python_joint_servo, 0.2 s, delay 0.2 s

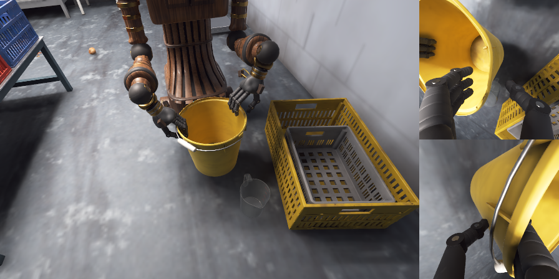R joints -1 0 98 30 -87 -83, 476 -125 290, 17 49 -86, 5 86 50, 0, tips 0 -8 144, 23 8 146, 0 8 146, -23 11 147. L joints 0 -4 111 18 -104 -71, 455 135 354, 10 -37 -93, -21 90 -38, 59, tips 0 39 145, 23 -38 147, 0 -38 147, -23 -37 147. Torso joints 324. Camera 1089 -108 915, -66 10 -74, 21 98 -5
right.servo_j([-0.020, 0.007, 1.715, 0.520, -1.512, -1.454])
right.gripper.move(0.000)
right.move_thumb(0.000, -0.008, 0.144)
right.move_index(0.023, 0.008, 0.146)
right.move_middle(0.000, 0.008, 0.146)
right.move_ring(-0.023, 0.011, 0.147)
left.servo_j([0.000, -0.062, 1.931, 0.322, -1.815, -1.246])
left.gripper.move(0.059)
left.move_thumb(0.000, 0.039, 0.145)
left.move_index(0.023, -0.038, 0.147)
left.move_middle(0.000, -0.038, 0.147)
left.move_ring(-0.023, -0.037, 0.147)
torso.move(0.324)

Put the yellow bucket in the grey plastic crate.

right.servo_j([-0.021, 0.015, 1.715, 0.542, -1.507, -1.454])
right.move_thumb(0.000, 0.013, 0.132)
right.move_index(0.023, 0.000, 0.144)
right.move_middle(0.000, -0.003, 0.141)
right.move_ring(-0.023, -0.006, 0.139)
left.servo_j([-0.024, -0.073, 1.823, 0.303, -1.688, -1.292])
left.move_ring(-0.023, -0.038, 0.147)
